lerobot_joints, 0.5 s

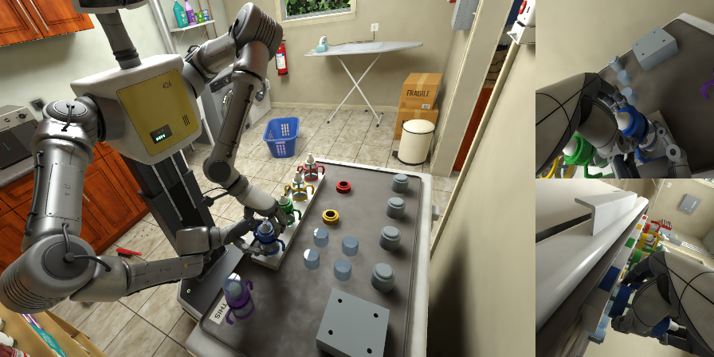R joints 60 48 -121 107 -69 -54 60, 513 -73 51, 94 16 -29, -17 99 -1, 50, tips 13 18 134, 25 84 136, 7 85 135, -11 85 131. L joints 111 10 -116 97 -111 63 -46, 520 -73 119, -1 0 -100, -97 -24 1, 46, tips 13 -20 134, 25 -81 135, 7 -82 135, -12 -75 132. Torso joints 826. Base. Camera 860 -409 658, -53 60 -60, 81 56 -16
{"right_j1.pos": 60.0, "right_j2.pos": 48.0, "right_j3.pos": -120.7, "right_j4.pos": 106.8, "right_j5.pos": -69.2, "right_j6.pos": -53.5, "right_j7.pos": 60.2, "right_grip.pos": 48, "right_thumb_x.pos": 13.3, "right_thumb_y.pos": 18.1, "right_thumb_z.pos": 133.9, "right_index_x.pos": 25.0, "right_index_y.pos": 84.3, "right_index_z.pos": 135.6, "right_middle_x.pos": 6.8, "right_middle_y.pos": 84.8, "right_middle_z.pos": 135.4, "right_ring_x.pos": -11.0, "right_ring_y.pos": 84.9, "right_ring_z.pos": 131.2, "left_j1.pos": 111.4, "left_j2.pos": 9.8, "left_j3.pos": -116.4, "left_j4.pos": 97.1, "left_j5.pos": -110.9, "left_j6.pos": 62.9, "left_j7.pos": -46.3, "left_grip.pos": 45, "left_thumb_x.pos": 13.5, "left_thumb_y.pos": -19.5, "left_thumb_z.pos": 133.9, "left_index_x.pos": 25.4, "left_index_y.pos": -81.4, "left_index_z.pos": 135.5, "left_middle_x.pos": 6.5, "left_middle_y.pos": -82.3, "left_middle_z.pos": 135.3, "left_ring_x.pos": -11.6, "left_ring_y.pos": -74.8, "left_ring_z.pos": 131.7, "t1.pos": 825.8, "forward.pos": 0.0, "left.pos": 0.0, "turn_left.pos": 0.0}

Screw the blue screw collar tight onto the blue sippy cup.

{"right_j1.pos": 60.1, "right_j2.pos": 48.3, "right_j3.pos": -120.7, "right_j4.pos": 107.1, "right_j5.pos": -69.4, "right_j6.pos": -53.5, "right_j7.pos": 60.4, "right_grip.pos": 34, "right_thumb_x.pos": 13.3, "right_thumb_y.pos": 54.1, "right_thumb_z.pos": 123.9, "right_index_x.pos": 23.1, "right_index_y.pos": 65.2, "right_index_z.pos": 131.6, "right_middle_x.pos": 7.0, "right_middle_y.pos": 71.8, "right_middle_z.pos": 132.2, "right_ring_x.pos": -11.1, "right_ring_y.pos": 79.9, "right_ring_z.pos": 131.1, "left_j1.pos": 110.8, "left_j2.pos": 12.8, "left_j3.pos": -115.9, "left_j4.pos": 101.4, "left_j5.pos": -119.4, "left_j6.pos": 59.0, "left_j7.pos": -51.6, "left_grip.pos": 51, "left_thumb_x.pos": 13.1, "left_thumb_y.pos": -15.5, "left_thumb_z.pos": 134.0, "left_index_x.pos": 25.7, "left_index_y.pos": -86.2, "left_index_z.pos": 135.5, "left_middle_x.pos": 6.5, "left_middle_y.pos": -86.6, "left_middle_z.pos": 135.4, "left_ring_x.pos": -11.6, "left_ring_y.pos": -79.7, "left_ring_z.pos": 131.7, "t1.pos": 824.1, "forward.pos": 0.0, "left.pos": 0.0, "turn_left.pos": 0.0}
